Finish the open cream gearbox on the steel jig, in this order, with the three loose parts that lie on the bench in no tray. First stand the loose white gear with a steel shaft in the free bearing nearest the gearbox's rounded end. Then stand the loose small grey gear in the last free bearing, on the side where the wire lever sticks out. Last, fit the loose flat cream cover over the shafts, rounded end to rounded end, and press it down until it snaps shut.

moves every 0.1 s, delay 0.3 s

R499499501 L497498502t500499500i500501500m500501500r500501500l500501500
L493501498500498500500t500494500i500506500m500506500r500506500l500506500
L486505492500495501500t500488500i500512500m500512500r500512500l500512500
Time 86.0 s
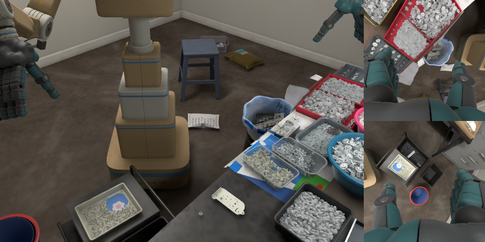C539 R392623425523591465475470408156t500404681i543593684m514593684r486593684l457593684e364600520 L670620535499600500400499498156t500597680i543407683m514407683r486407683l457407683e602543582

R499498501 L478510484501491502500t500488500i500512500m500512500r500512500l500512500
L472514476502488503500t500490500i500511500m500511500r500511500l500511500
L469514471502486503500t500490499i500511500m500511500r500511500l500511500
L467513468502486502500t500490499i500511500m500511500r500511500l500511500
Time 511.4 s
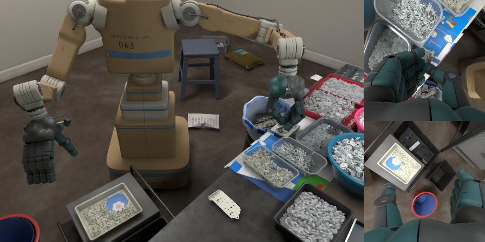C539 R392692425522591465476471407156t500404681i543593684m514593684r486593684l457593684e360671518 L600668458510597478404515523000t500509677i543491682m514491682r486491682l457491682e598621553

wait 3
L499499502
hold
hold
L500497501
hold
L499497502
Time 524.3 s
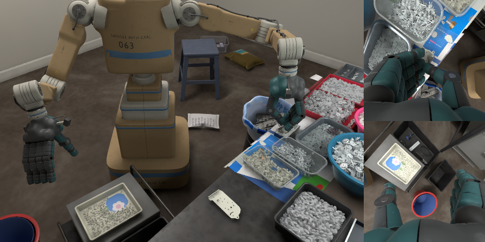C539 R392692425522591465476471407156t500404681i543593684m514593684r486593684l457593684e360671518 L600668458510597478404515523000t500509677i543491682m514491682r486491682l457491682e598622553

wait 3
L499497502
hold
L499497502
hold
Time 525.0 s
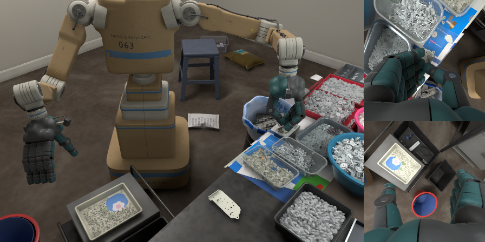C539 R392692425522591465476471407156t500404681i543593684m514593684r486593684l457593684e360671518 L600668458510597478404515523000t500509677i543491682m514491682r486491682l457491682e598622553

hold
hold
L500499502
hold
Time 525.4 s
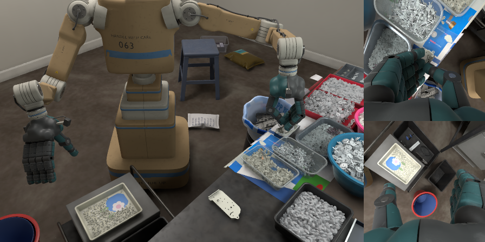C539 R392692425522591465476471407156t500404681i543593684m514593684r486593684l457593684e360671518 L600668458510597479404515523000t500509677i543491682m514491682r486491682l457491682e598621553

L499499502
hold
hold
hold
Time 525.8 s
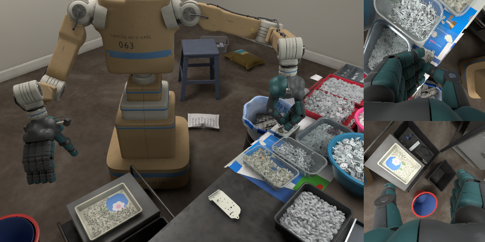C539 R392692425522591465476471407156t500404681i543593684m514593684r486593684l457593684e360671518 L600668458510597478404515523000t500509677i543491682m514491682r486491682l457491682e598621554

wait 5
L500497502
hold
L500497501
hold
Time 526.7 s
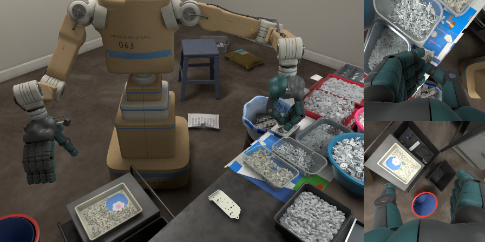C539 R392692425522591465476471407156t500404681i543593684m514593684r486593684l457593684e360671518 L600668458510597478404515523000t500509677i543491682m514491682r486491682l457491682e598621554

hold
L500498502
hold
L499499502
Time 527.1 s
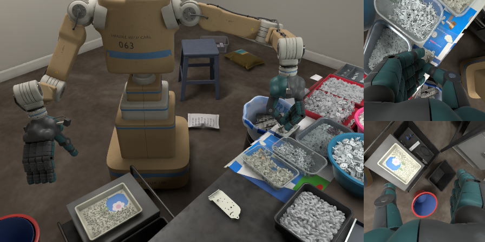C539 R392692425522591465476471407156t500404681i543593684m514593684r486593684l457593684e360671518 L600668458510597479404515523000t500509677i543491682m514491682r486491682l457491682e598621553

L499499502
hold
hold
hold
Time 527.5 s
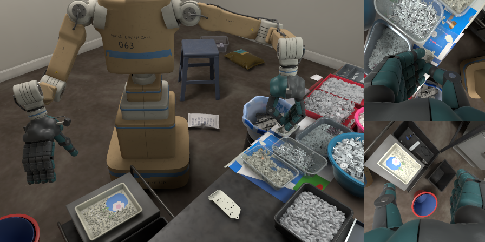C539 R392692425522591465476471407156t500404681i543593684m514593684r486593684l457593684e360671518 L600668458510597478404515523000t500509677i543491682m514491682r486491682l457491682e598621553

hold
hold
hold
hold
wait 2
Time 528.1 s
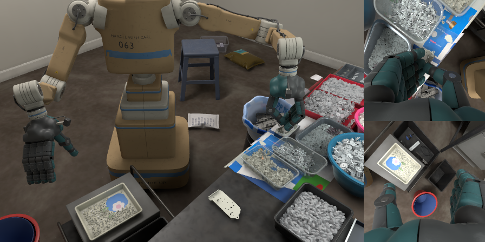C539 R392692425522591465476471407156t500404681i543593684m514593684r486593684l457593684e360671518 L600668458510597478404515523000t500509677i543491682m514491682r486491682l457491682e598621553

L500497502
L500496502
hold
L499498503
hold
L499499502
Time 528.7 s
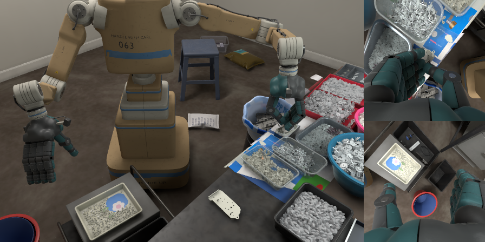C539 R392692425522591465476471407156t500404681i543593684m514593684r486593684l457593684e360671518 L600668458510597479404515523000t500509677i543491682m514491682r486491682l457491682e598621554

hold
hold
L500498502
hold
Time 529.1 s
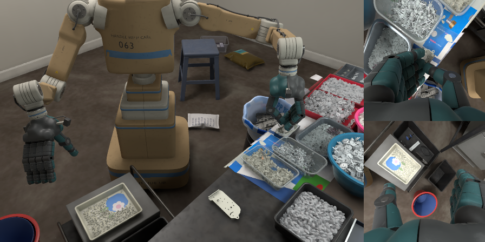C539 R392692425522591465476471407156t500404681i543593684m514593684r486593684l457593684e360671518 L600668458510597479404515523000t500509677i543491682m514491682r486491682l457491682e599621554

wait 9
L499499502
hold
hold
hold
hold
hold
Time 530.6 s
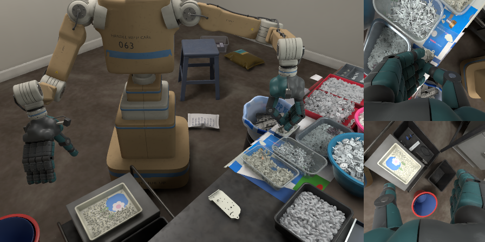C539 R392692425522591465476471407156t500404681i543593684m514593684r486593684l457593684e360671518 L600669458510597479404515523000t500509677i543491682m514491682r486491682l457491682e599621554

hold
hold
hold
hold
hold
L499498501
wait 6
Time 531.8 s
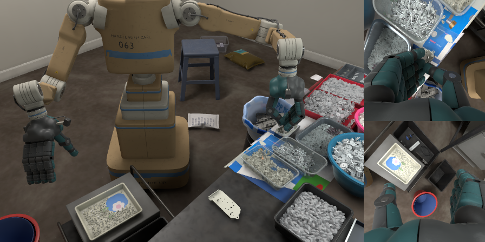C539 R392692425522591465476471407156t500404681i543593684m514593684r486593684l457593684e360671518 L600669458510597478404515523000t500509677i543491682m514491682r486491682l457491682e598622554

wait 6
Lt500502501
hold
hold
Lt500501501
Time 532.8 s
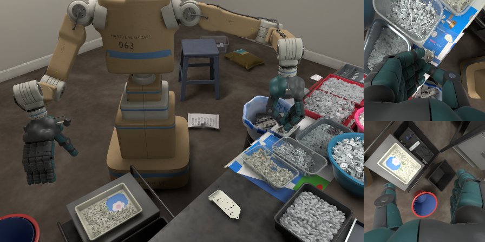C539 R392692425522591465476471407156t500404681i543593684m514593684r486593684l457593684e360671518 L600669458510597479404515523000t500509677i543491682m514491682r486491682l457491682e598621554

hold
hold
Lt500501501
hold
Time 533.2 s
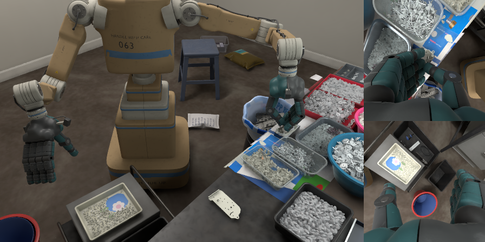C539 R392692425522591465476471407156t500404681i543593684m514593684r486593684l457593684e360671518 L600669458510597479404515523000t500511678i543491682m514491682r486491682l457491682e598621554

hold
hold
hold
hold
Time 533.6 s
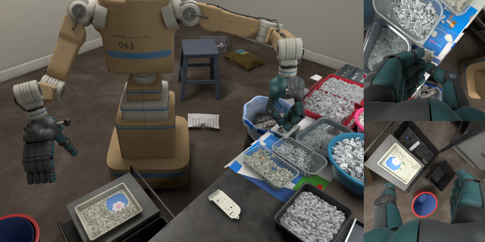C539 R392692425522591465476471407156t500404681i543593684m514593684r486593684l457593684e360671518 L600669458510597479404515523000t500512679i543491682m514491682r486491682l457491682e598621554

L499497502
hold
L499496502
L499496502
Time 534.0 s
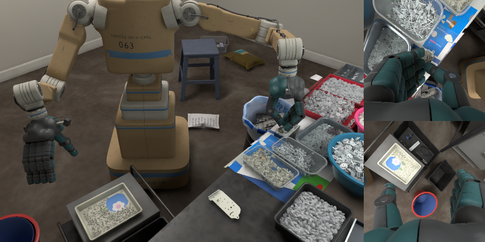C539 R392692425522591465476471407156t500404681i543593684m514593684r486593684l457593684e360671518 L600669458510597479404515523000t500512679i543491682m514491682r486491682l457491682e598621554

L499496502
L499496502
hold
hold
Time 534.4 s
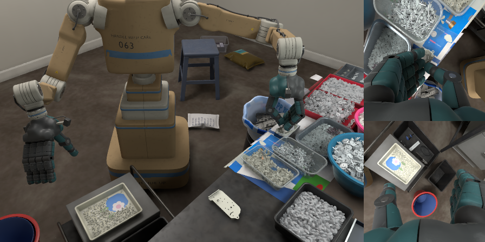C539 R392692425522591465476471407156t500404681i543593684m514593684r486593684l457593684e360671518 L600668458510597479404515523000t500512679i543491682m514491682r486491682l457491682e598621554

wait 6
L500497502
hold
L500496502
L499495502
L499493502
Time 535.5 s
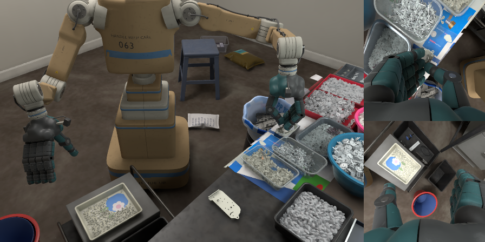C539 R392692425522591465476471407156t500404681i543593684m514593684r486593684l457593684e360671518 L600667458510597479404515523000t500512679i543491682m514491682r486491682l457491682e599621554

L499492502
L500492502
L500491502
L499491502
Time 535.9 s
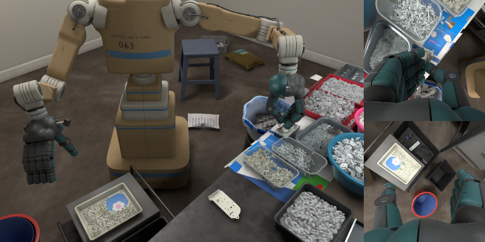C539 R392692425522591465476471407156t500404681i543593684m514593684r486593684l457593684e360671518 L600666458510597478404515523000t500512679i543491682m514491682r486491682l457491682e599620554

L499492502
L499494501
L500495501
L500496502
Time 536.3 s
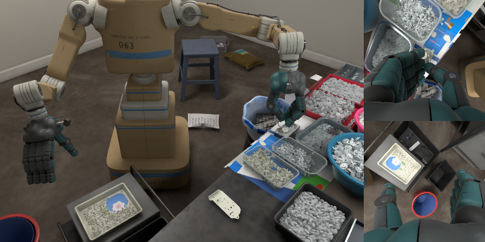C539 R392692425522591465476471407156t500404681i543593684m514593684r486593684l457593684e360671518 L600664458510597479404515523000t500512679i543491682m514491682r486491682l457491682e599618554

L500496502
L499497502
hold
hold
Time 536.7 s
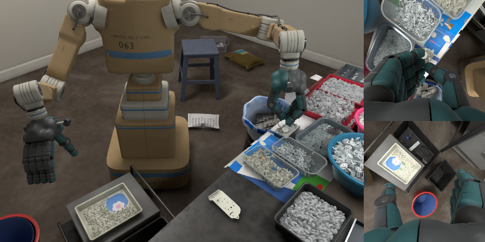C539 R392692425522591465476471407156t500404681i543593684m514593684r486593684l457593684e360671518 L600662458510597479404515523000t500512679i543491682m514491682r486491682l457491682e599617553

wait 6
L500496502
L501494503
L504494507
L508496512
L512496515
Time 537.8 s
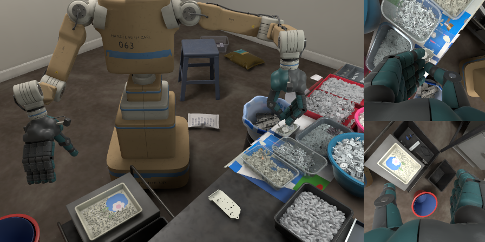C539 R392692425522591465476471407156t500404681i543593684m514593684r486593684l457593684e360671518 L600662458510597479404515523000t500512679i543491682m514491682r486491682l457491682e599617553

L514496517
L513496517
L511496515
L507497511
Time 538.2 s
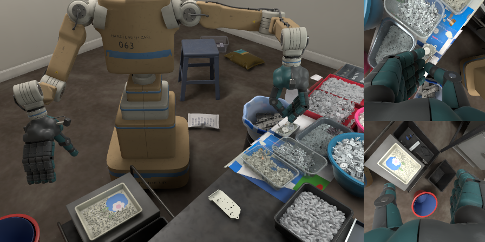C539 R392692425522591465476471407156t500404681i543593684m514593684r486593684l457593684e360671518 L603661461510597479404515523000t500512679i543491682m514491682r486491682l457491682e600610558

L504497508
hold
L500497505
hold
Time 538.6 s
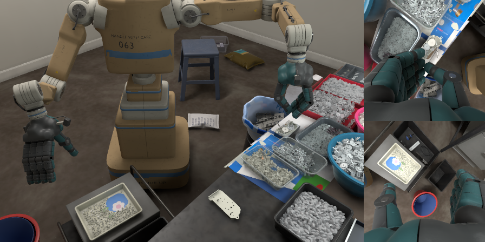C539 R392692425522591465476471407156t500404681i543593684m514593684r486593684l457593684e360671518 L608660466510597478404515523000t500512679i543491682m514491682r486491682l457491682e601597564

hold
hold
hold
L499498505
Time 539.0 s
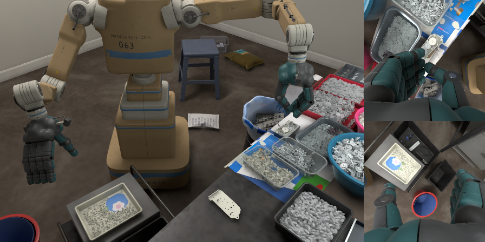C539 R392692425522591465476471407156t500404681i543593684m514593684r486593684l457593684e360671518 L609660467510597478404515523000t500512679i543491682m514491682r486491682l457491682e600594565

hold
hold
hold
hold
hold
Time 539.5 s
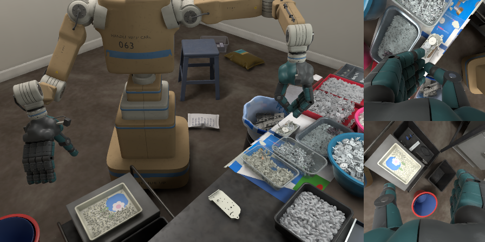C539 R392692425522591465476471407156t500404681i543593684m514593684r486593684l457593684e360671518 L609660467510597479404515523000t500512679i543491682m514491682r486491682l457491682e600594565

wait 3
L499497504500501499500
L498497504500502498500
L497498503500503497500
L496498502500504496500
L495498501500506495500
L494498500499508494500
L493498500499510493500
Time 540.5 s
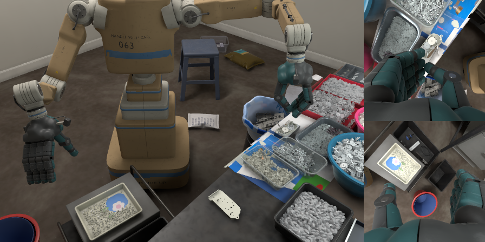C539 R392692425522591465476471407156t500404681i543593684m514593684r486593684l457593684e360671518 L609660467512597479405517526000t500512679i543491682m514491682r486491682l457491682e600594565

L493498499499511491500
L492498499499511491500
L492499499500511491500
L492498499500511491500
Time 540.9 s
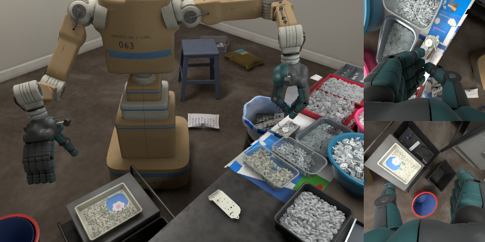C539 R392692425522591465476471407156t500404681i543593684m514593684r486593684l457593684e360671518 L606661466518596476410525536000t500512679i543491682m514491682r486491682l457491682e601596565

L492499498499511492500
L493499499499510493500
L494498500500509493500
L495498500500507494500
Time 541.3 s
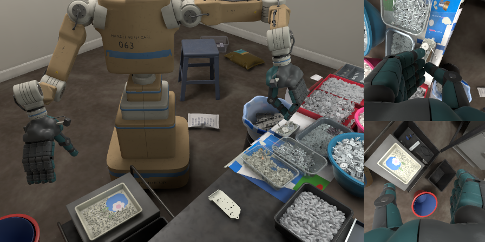C539 R392692425522591465476471407156t500404681i543593684m514593684r486593684l457593684e360671518 L604661464525593473421536549000t500512679i543491682m514491682r486491682l457491682e601600564

L497498501499505496500
L498498501499504497500
hold
L499498503500501500500
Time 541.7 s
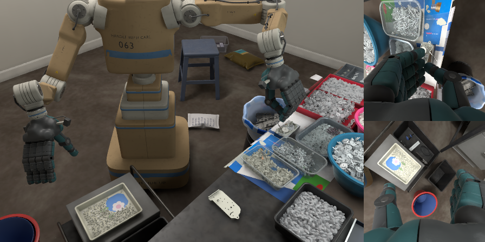C539 R392692425522591465476471407156t500404681i543593684m514593684r486593684l457593684e360671518 L601661462532589468434545560000t500512679i543491682m514491682r486491682l457491682e601604564

hold
hold
hold
hold
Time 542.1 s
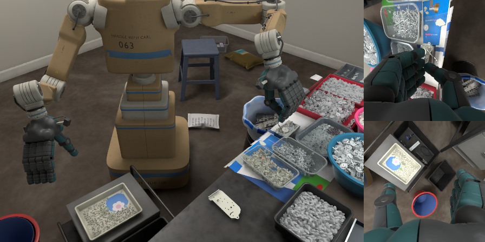C539 R392692425522591465476471407156t500404681i543593684m514593684r486593684l457593684e360671518 L600661461533588466438547562000t500512679i543491682m514491682r486491682l457491682e601603564

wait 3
L500498503
L500499502
L499500502
L499501501
L499502501
L499503500
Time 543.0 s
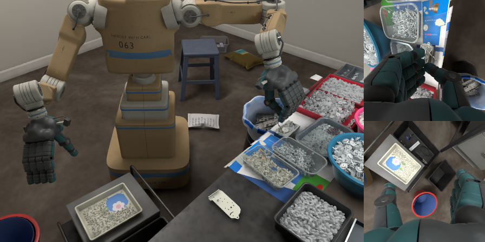C539 R392692425522591465476471407156t500404681i543593684m514593684r486593684l457593684e360671518 L600662461533588466438547563000t500512679i543491682m514491682r486491682l457491682e601604564

L498504500
L499504500
L499503501
L500502501
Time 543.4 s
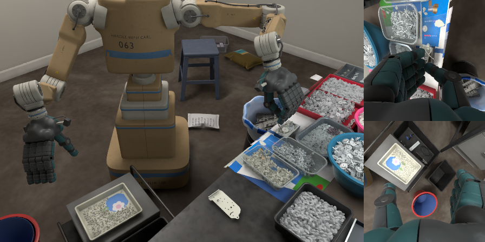C539 R392692425522591465476471407156t500404681i543593684m514593684r486593684l457593684e360671518 L599664461532588466438547563000t500512679i543491682m514491682r486491682l457491682e601609563

hold
L500499502
L500498502
hold
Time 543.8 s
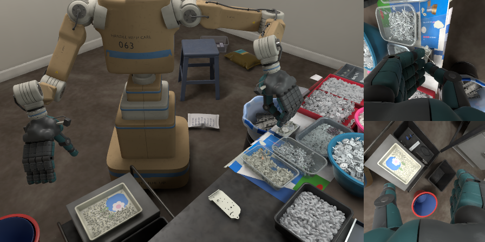C539 R392692425522591465476471407156t500404681i543593684m514593684r486593684l457593684e360671518 L599666460532588466438547563000t500512679i543491682m514491682r486491682l457491682e601614562

hold
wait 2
L500498501
hold
hold
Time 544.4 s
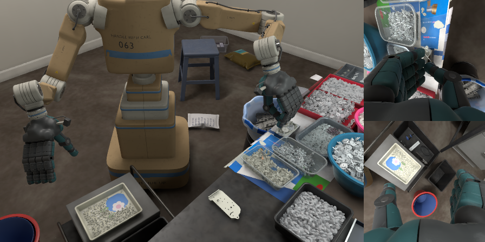C539 R392692425522591465476471407156t500404681i543593684m514593684r486593684l457593684e360671518 L599666460533588466438547563000t500512679i543491682m514491682r486491682l457491682e601615562

L500497502
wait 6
Lt500498499
hold
hold
Lt500499500
hold
hold
hold
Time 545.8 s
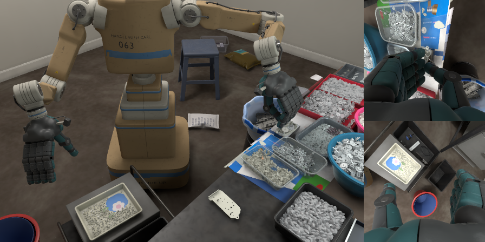C539 R392692425522591465476471407156t500404681i543593684m514593684r486593684l457593684e360671518 L599666459533588466438547563000t500512679i543491682m514491682r486491682l457491682e601615562

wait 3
L500498502
hold
L500499502
L500499502
L501499502
L501500502
L500500501
L500500501
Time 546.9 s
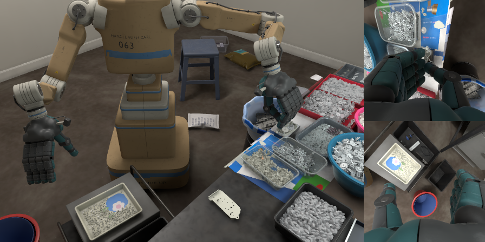C539 R392692425522591465476471407156t500404681i543593684m514593684r486593684l457593684e360671518 L599667459532588466438547563000t500511679i543491682m514491682r486491682l457491682e600616561

hold
L500499502
L500499502
L500499502
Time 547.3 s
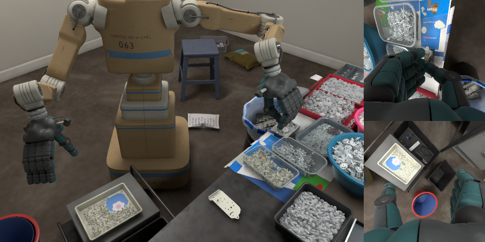C539 R392692425522591465476471407156t500404681i543593684m514593684r486593684l457593684e360671518 L600668459533588466438547563000t500511679i543491682m514491682r486491682l457491682e600617561

hold
hold
hold
hold
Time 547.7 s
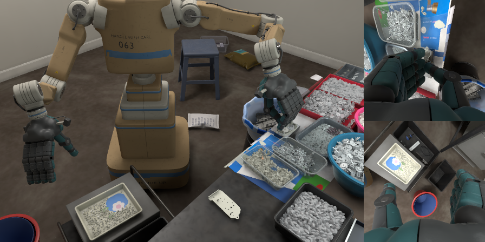C539 R392692425522591465476471407156t500404681i543593684m514593684r486593684l457593684e360671518 L600669459532588466438547563000t500511679i543491682m514491682r486491682l457491682e600618561

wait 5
L500498501
hold
L500499502
hold
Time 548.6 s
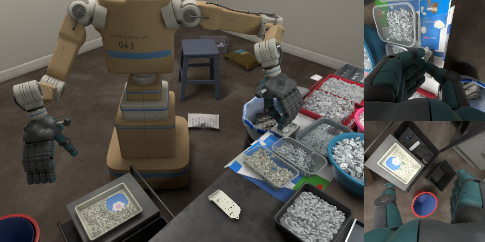C539 R392692425522591465476471407156t500404681i543593684m514593684r486593684l457593684e360671518 L600669459533588466438547563000t500511679i543491682m514491682r486491682l457491682e600618561

L500498502
L500499501
hold
hold
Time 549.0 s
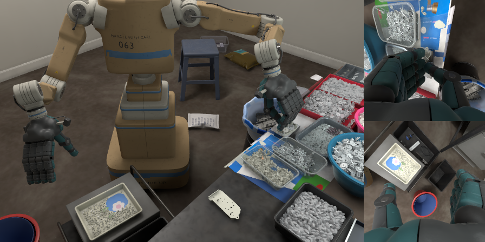C539 R392692425522591465476471407156t500404681i543593684m514593684r486593684l457593684e360671518 L600669459532588466438547563000t500511679i543491682m514491682r486491682l457491682e600619561

Lt500499499
hold
hold
L500498502
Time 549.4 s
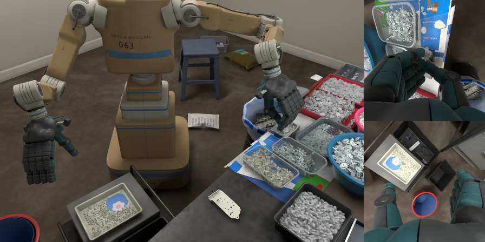C539 R392692425522591465476471407156t500404681i543593684m514593684r486593684l457593684e360671518 L600669458532588466438547563000t500511679i543491682m514491682r486491682l457491682e600619561

Lt500499500
hold
hold
hold
